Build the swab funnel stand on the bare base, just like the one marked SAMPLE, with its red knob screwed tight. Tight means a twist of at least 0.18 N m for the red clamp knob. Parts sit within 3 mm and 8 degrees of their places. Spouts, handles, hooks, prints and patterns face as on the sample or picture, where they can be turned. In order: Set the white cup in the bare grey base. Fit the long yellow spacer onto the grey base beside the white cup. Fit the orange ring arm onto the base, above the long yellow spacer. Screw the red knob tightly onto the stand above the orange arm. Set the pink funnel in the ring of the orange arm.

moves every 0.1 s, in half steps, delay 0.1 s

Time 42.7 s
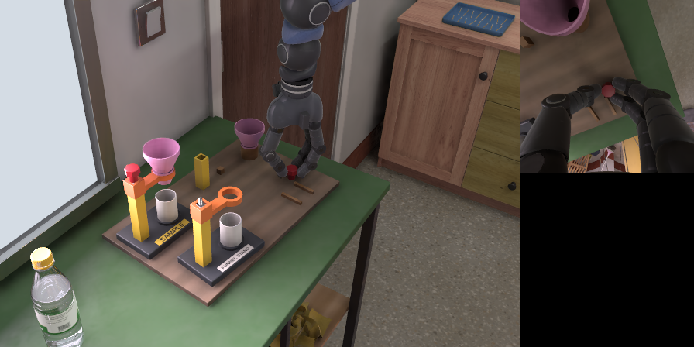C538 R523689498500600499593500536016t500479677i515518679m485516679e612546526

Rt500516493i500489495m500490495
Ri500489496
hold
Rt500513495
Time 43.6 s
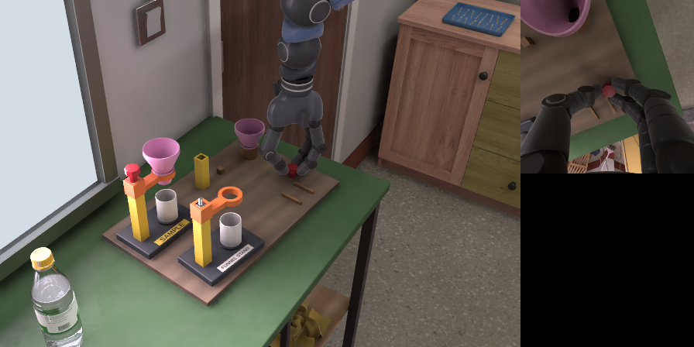C538 R522685498500600499593500538013t500481676i515517678m485516678e612544525

R484444469502480500500
R480448464500472500500
R478456464500466500500
R480460462500462500500
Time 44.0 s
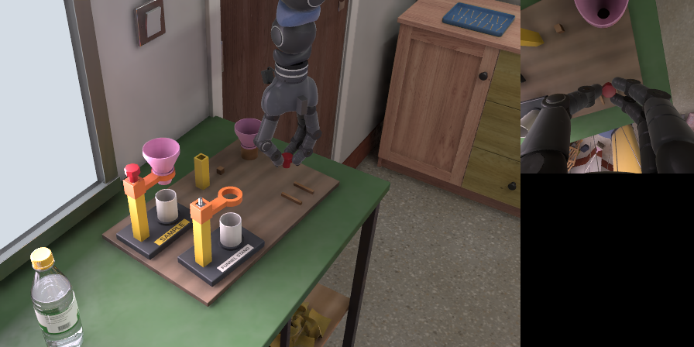C538 R517675490500600500582500558013t500481676i515517678m485516678e608536521

R480462462498462500500
R477464460498462500500t500515494i500487496m500488496
R477464460500462500500t500516493i500487495m500488495
R477464458500464500500
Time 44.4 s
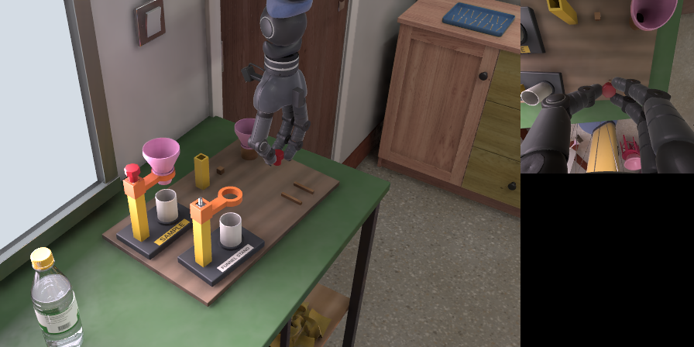C538 R513668483500600500564500577013t500481676i515517678m485516678e602528517

R477464458500464500500t500518493i500485494m500486495
R477466458500462500500
R477468458498462500500t500519492m500486494
R477468458498464500500
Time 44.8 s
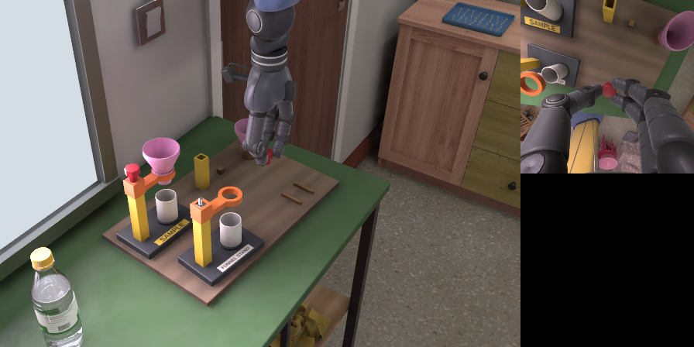C538 R507661474500600500539500592012t500482676i515517678m485516678e595521511

R477470458500464500500
R474470457500462500500
R474470455498462500500
R476470457498464500500
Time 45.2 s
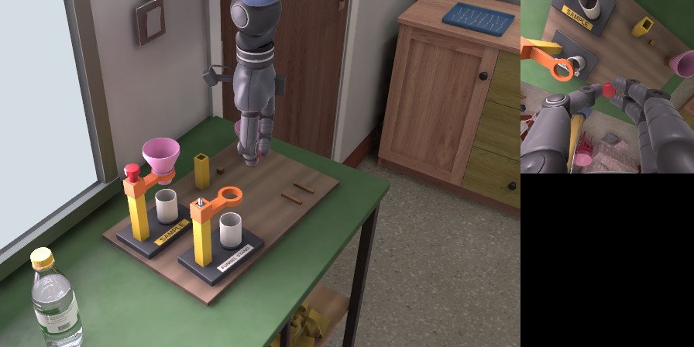C538 R501655465501600500512500599012t500482676i515517678m485516678e588513504

R476470457500464500500
R476472455500464500500
R474472455500462500500
R474474457498462500500
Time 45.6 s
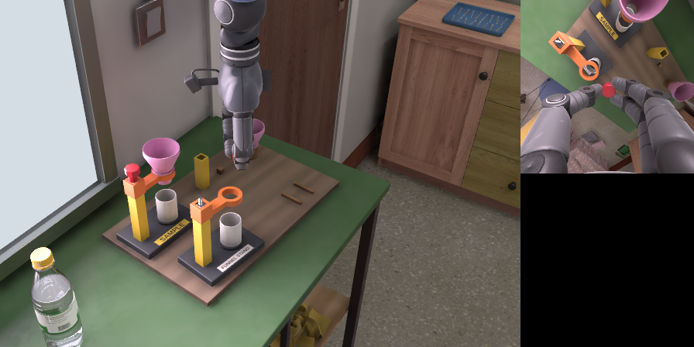C538 R495649454501600500479500598012t500482676i515517678m485516678e581506496

R476474455498464500500e474490480
R476476455500464500500e472510497
R474478455500462502500e470514497
R473482453500464500500e467500484
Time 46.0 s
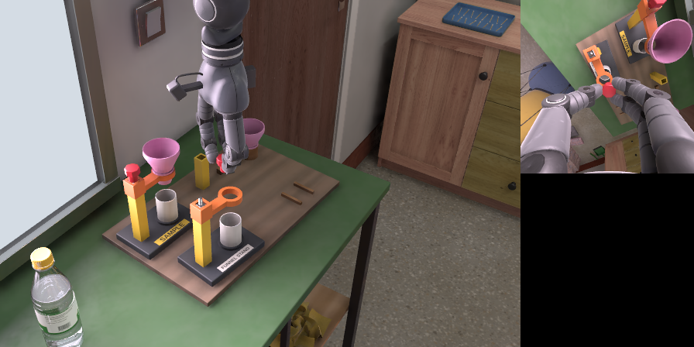C538 R489645446500600500456500590012t500482676i515517678m485516678e575506492

R473482451500466500500e464504487
R472490449500472500500e458520496
R473502453498480500500e457518493
R484514469498488500500e467512492
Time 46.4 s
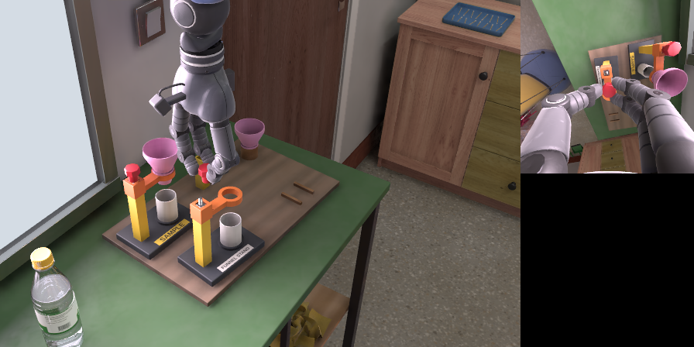C538 R483644436501600500437500578012t500482676i515517678m485516678e566506488

R495520487e479514499
R501512496
hold
hold
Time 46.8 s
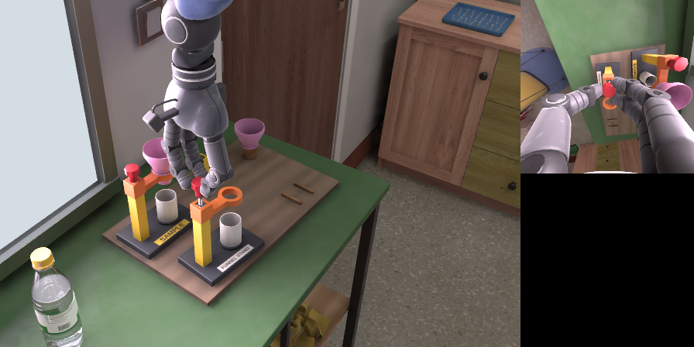C538 R482647434501600500436500577012t500482676i515517678m485516678e564508487

hold
R502504500
R500512502
R502514501
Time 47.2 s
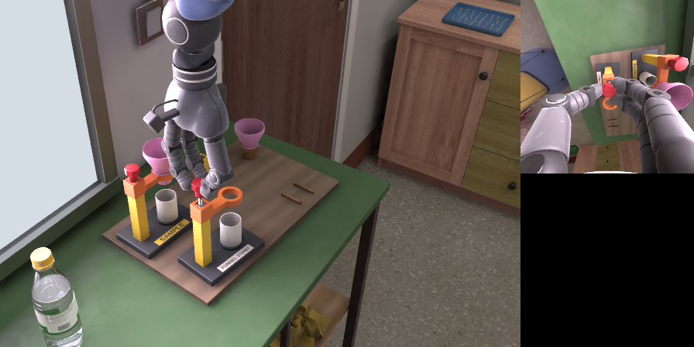C538 R482649435501600500436501577012t500482676i515517678m485516678e563508488

R502512500
R501510498
R501510498
hold
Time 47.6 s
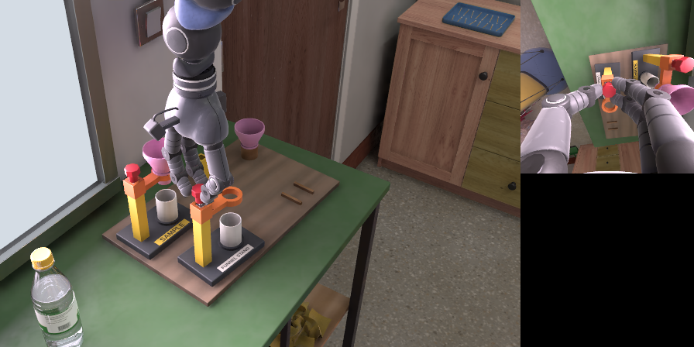C538 R482652435501600500436501577012t500481676i515516678m485516677e562510488

R501500498t500516493i500486494m500488495
Rt500518492i500485494m500487495
Rm500486495
R501498498500504500500t500519492
R501498498500526500500
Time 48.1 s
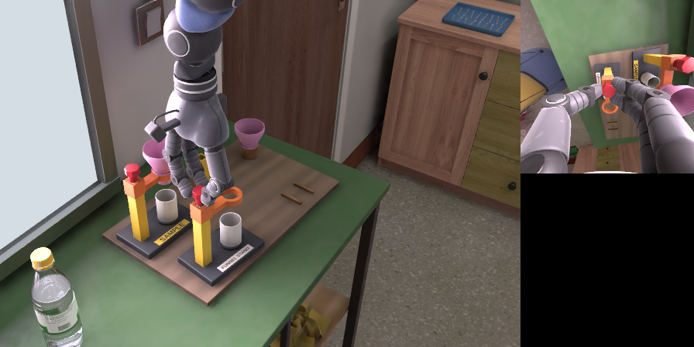C538 R482652435500600500437500578012t500481676i515516678m485516678e562510488

R499498496500552500500e494524518
R499498496500572500500e495538528
R499498496500586500500
R500498498500594500500e495528520
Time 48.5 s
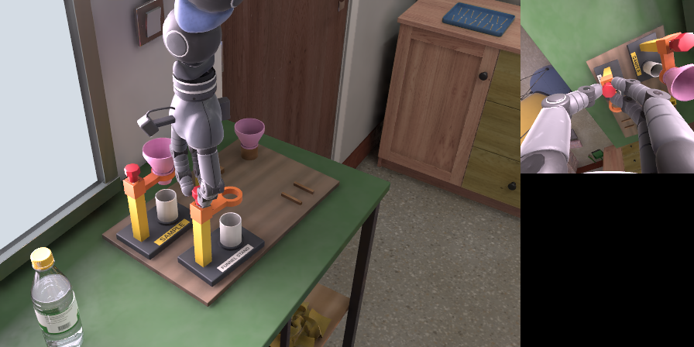C538 R482652435501600500483500599012t500481676i515516678m485516678e561515491

R500498498500594500500
R498498499499594502500
R498498499499596502500e496526517
R498498499500598500500
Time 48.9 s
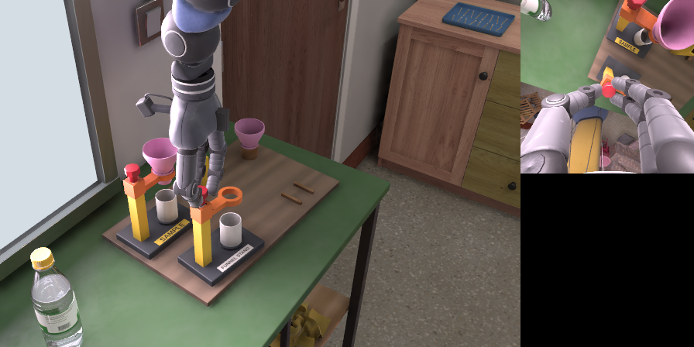C538 R481652435500600500553500585012t500481676i515516678m485516678e561519495

R498500499500598500500
R498498500498598500500e501528518
R498498500499596502500
R500500500500594502500
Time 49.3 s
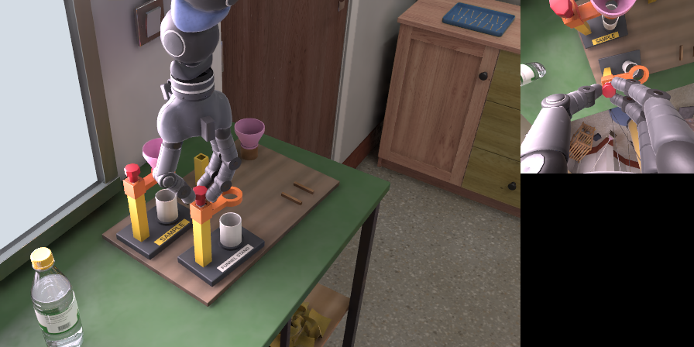C538 R481652435500600499593500536012t500482676i515516678m485516678e560522497

R500498500500594500500e498524515
R500498500498594500500
R500500502498592500500
R500498502500592500500e497520513
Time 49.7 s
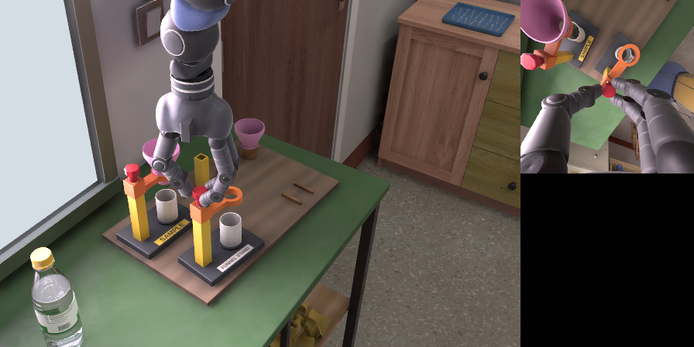C538 R481652435500600499594500466012t500482676i515516678m485516678e560526500

R502498500500594500500
R502500500500594502500
R502498501500594502500e501522512
R502498500500594500500
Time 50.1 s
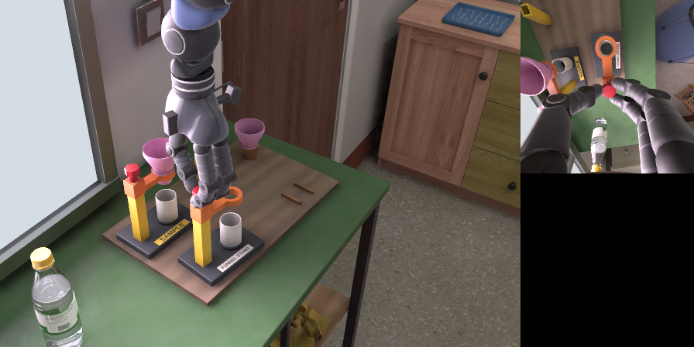C538 R481652436500600500549500413012t500482676i515516678m485516678e560529502

R502500500500594500500
R504500499500592500500e499520511
R504498499500592500500
R504498499500594500500
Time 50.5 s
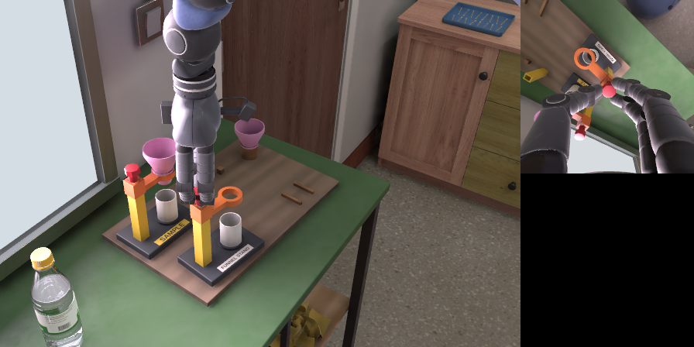C538 R481652436500600500480500402012t500482676i515516678m485516678e560532503

R503500497500594502500e498518509
R503498497500594500500
R503498497500594500500
R503500497500592500500e496518507
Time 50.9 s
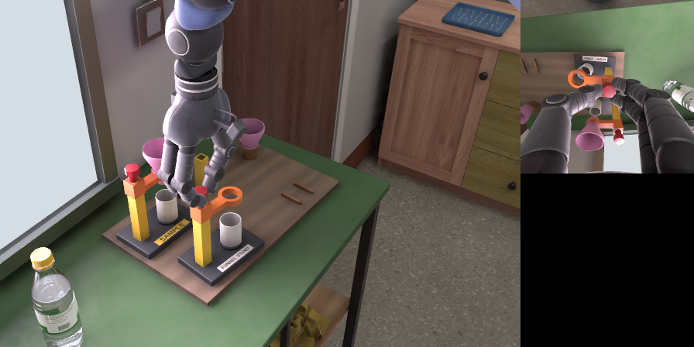C538 R482652436500600500421500439012t500482676i515516678m485516678e560534504

R503500497500592500500
R501498498500586500500e499496496
R501498496500572500500e502470483
R501498498500546500500
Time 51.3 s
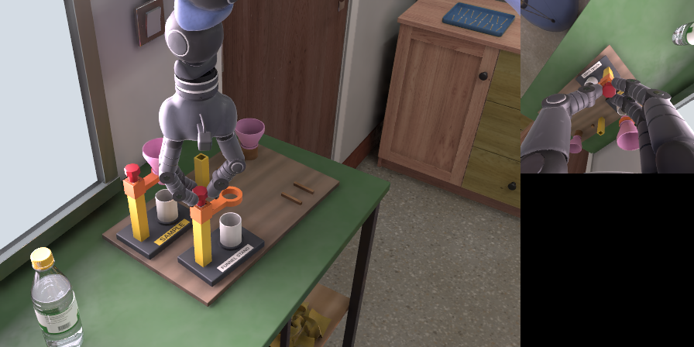C538 R482652435500600500400500501012t500482676i515516678m485516678e560532503

R501498498500520500500
hold
hold
Rt500513495i500489496m500490496
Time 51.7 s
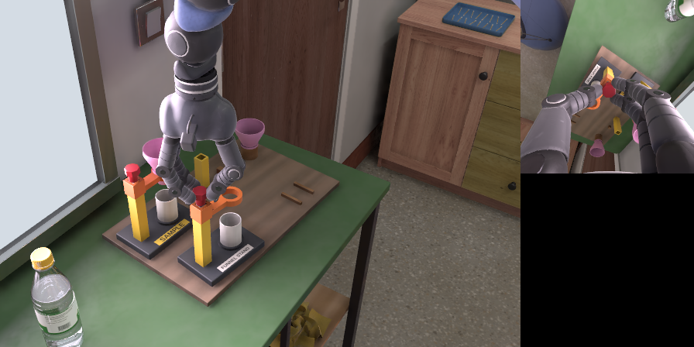C538 R482652435500600500401500516013t500481677i515517678m485516678e560531503

R502498500500498500500t500504499i500497499m500497499
Rt500499500i500501500m500501500
R501498498500494500500t500498500i500502500m500502500
R501498498500472500500t500497500i500503500m500503500
R502498500500448500500t500496500i500505500m500505500
R502498500502426500500t500491500i500510500m500511500
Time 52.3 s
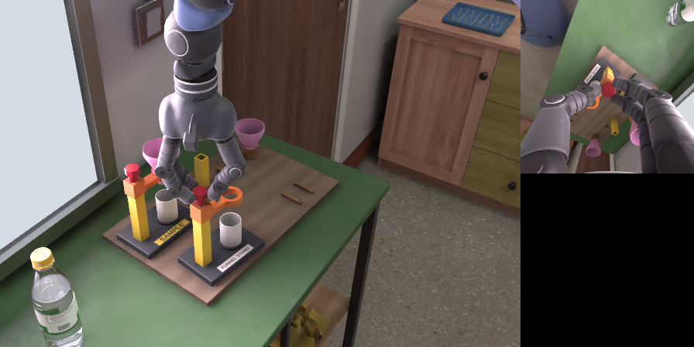C538 R482652435500600500400500495020t500477677i515520678m485519678e560530502

R502496500502414501500t500494500i500507500m500509500
R500494498500408502500m500505500e505476488
R500496500500408500500
R500496500502408500500
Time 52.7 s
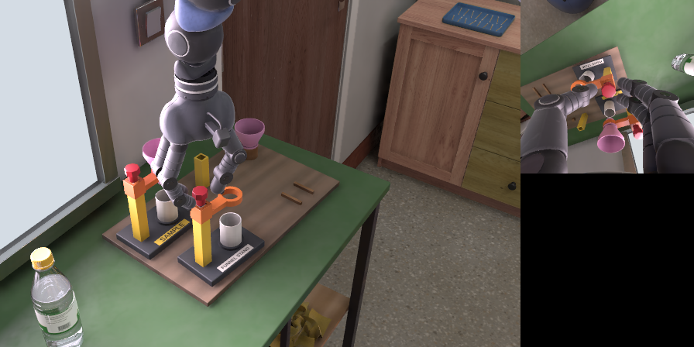C538 R482652436500600500420500440033t500471677i515527678m485527678e561525499

R500498500502408500500
R500498498500408500500e501494496
R500496498500408500500
R500496500500408500500
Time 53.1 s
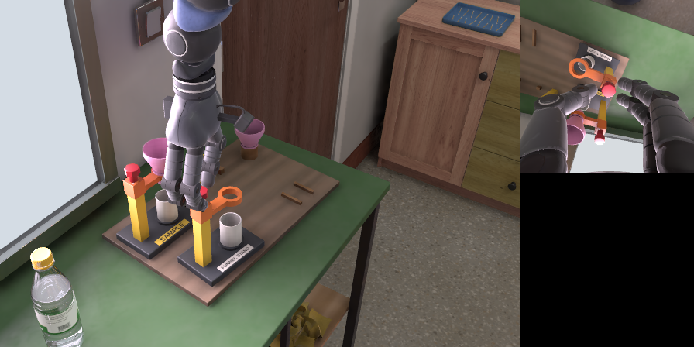C538 R481652436500600500487500401033t500471677i515527678m485527678e561521497

R499496496500408500500
R499496496502408501500e496492493
R499496496502406501500
R501498498500404500500
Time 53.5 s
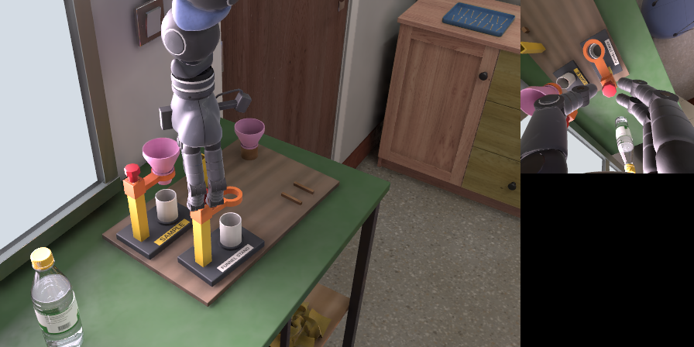C538 R480652436500600500547500412033t500471677i515527678m485527678e561517494

R501498498500402500500
R501496496500402500500
R501496496502404500500e495488487
R500496494502404501500
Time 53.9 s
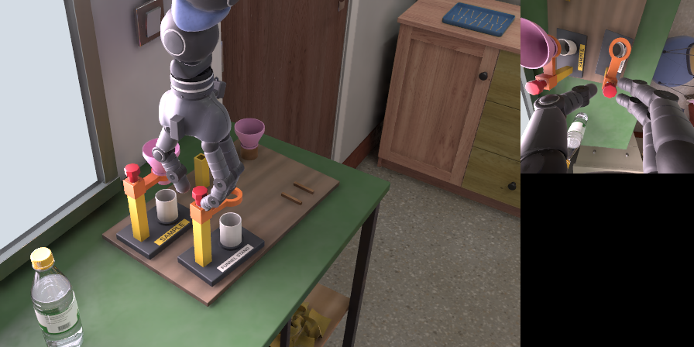C538 R480652435500600500597500477033t500471677i515527678m485527678e561513491

R501498496500404500500
R503496495500404500500
R503496495500404500500
R503496495500402500500e498488486
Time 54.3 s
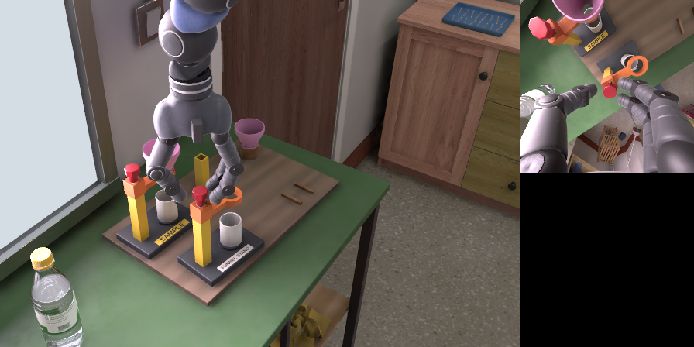C538 R480652435500600500592500540033t500471677i515527678m485527678e561508486

R503496495500402502500
R505498497500404502500
R505496497502404500500t500502500i500499500m500499500
R505496497502402500500t500507498i500495499m500495499e496486483
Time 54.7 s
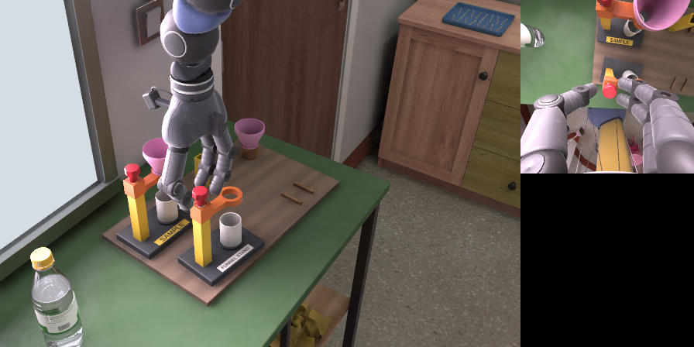C538 R481652434500600500540500592033t500471677i515527678m485527678e561504482

R505496497500404500500t500502500i500499500m500499500
R506498499500404500500t500507498i500494499m500494499
R504498501500408500500t500500501i500499500m500499500e498494492
R504496499500422500500t500506498i500495499m500495499e497526528
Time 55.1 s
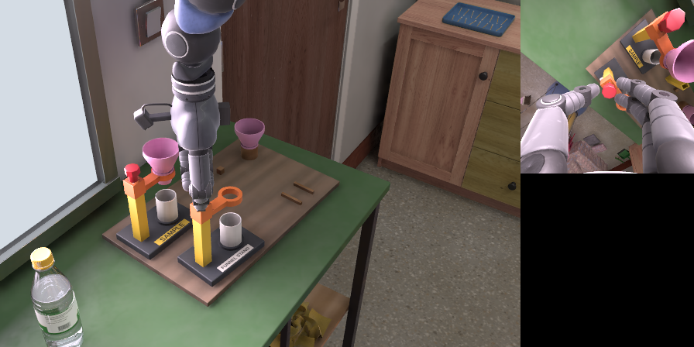C538 R481652434500600500460500592023t500478676i515522677m485523677e561501478

R504498499502442500500t500497501i500501501m500501501e498548550
R502500500500470500500
R501498498
hold
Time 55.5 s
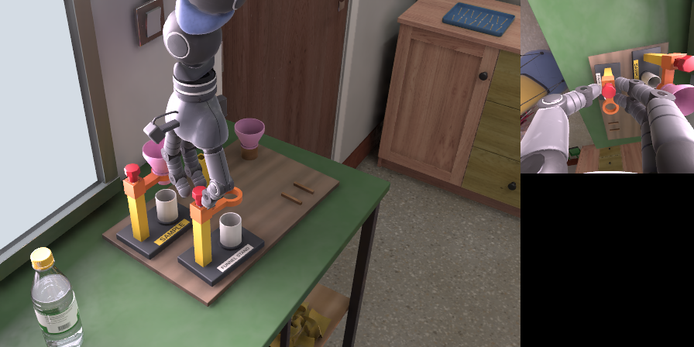C538 R481652435500600499437501578025t500475676i515523678m485523678e562506484

Rt500504500i500495500m500495500
hold
Rt500505500i500494500m500494500
Rt500505501i500494500m500499500
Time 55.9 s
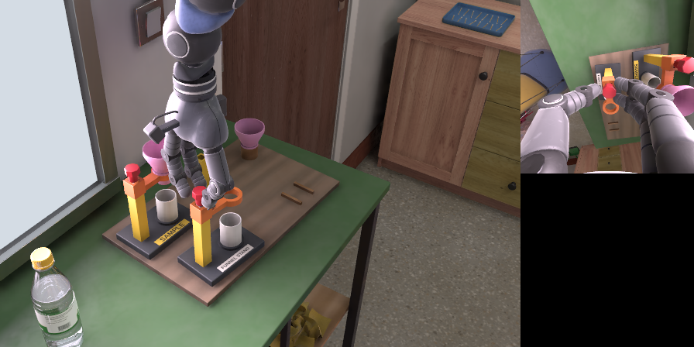C538 R482652435500600500437500578018t500479676i515518678m485520679e561506484

Rt500499500i500494500
Rt500502499i500498499m500497499
Rt500508496i500494497m500491497
Rt500514495i500491496m500488496
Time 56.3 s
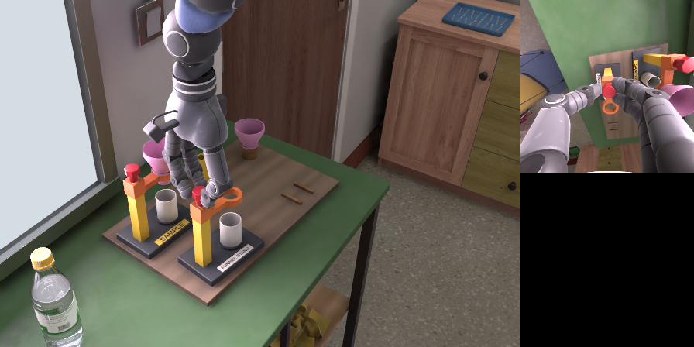C538 R482652435500600500437500578015t500480676i515516678m485519678e561506484

R501496498500506500500e496518516
R501496498500530500500e495542538
R501498498500556500500i500491496m500489496e496530526
R500496498500578500500t500513495i500490496m500488496
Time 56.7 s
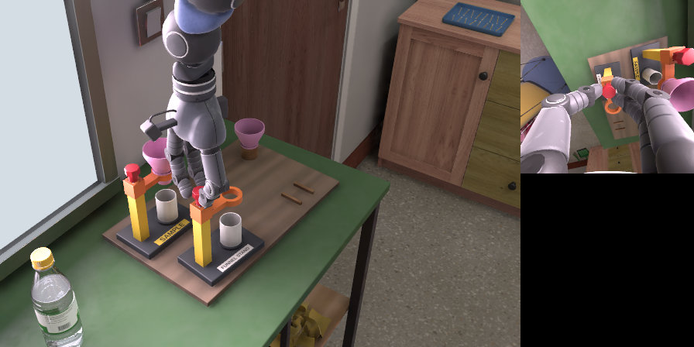C538 R481652435500600500463501593013t500481676i515515678m485518678e561511489

R499496496500592500500t500515493i500488495m500487495
R499496496500596500500t500516493m500486495
R500496498500596500500t500516493i500487495
R500496498500596500500m500485494e497526521
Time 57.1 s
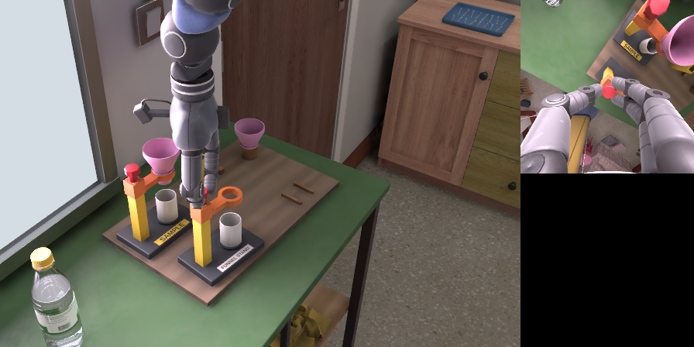C538 R481652435501600500535500594013t500482676i515515678m485518678e560513490

R500496498500596502500
R500496498500596502500
R500496498498596500500
R500496498498596500500e499528521
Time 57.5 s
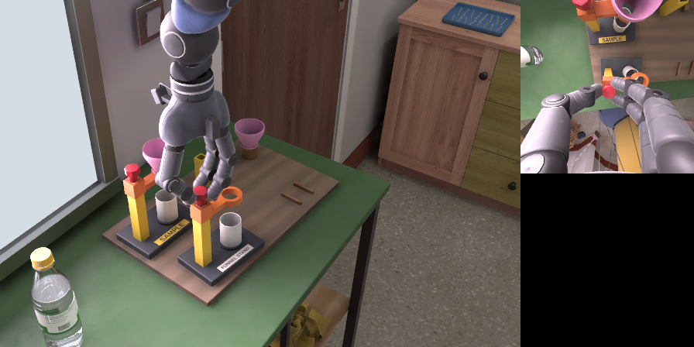C538 R480652435500600499589500546013t500482676i515515678m485518678e560518494

R500496498500596500500
R500496498500598500500
R500496498500598502500e501524518
R501496498500596502500
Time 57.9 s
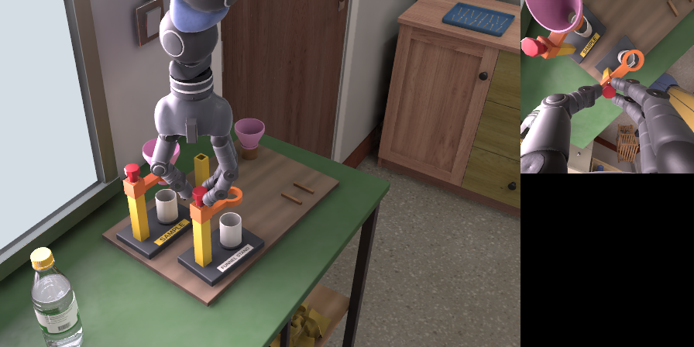C538 R481652436500600500596500474013t500482676i515515678m485518678e560522497

R502496500498596500500
R502496500498596500500
R502496500500596500500e498524515
R501496498500596500500
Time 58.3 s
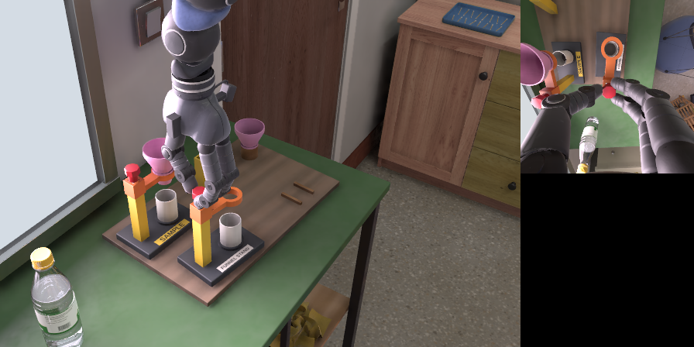C538 R481652436500600500554500416013t500482676i515515678m485518678e560526500

R501496498500594502500
R501496498500592502500
R501496498500592500500e500522515
R501496498500594500500
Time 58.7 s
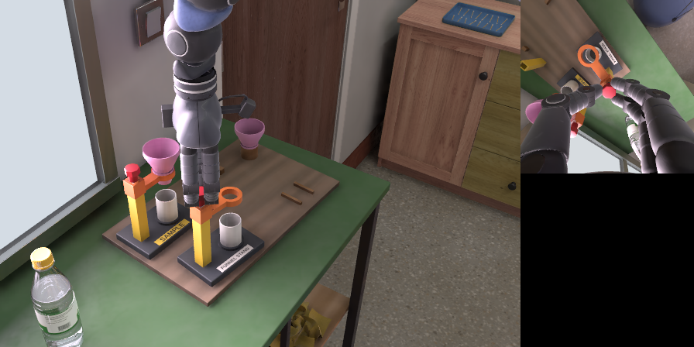C538 R482652436500600500486500401013t500482676i515515678m485518678e560529501

R501496498500592500500
R501496498500592502500
R501496498500592502500e499520513
R501496498500592500500
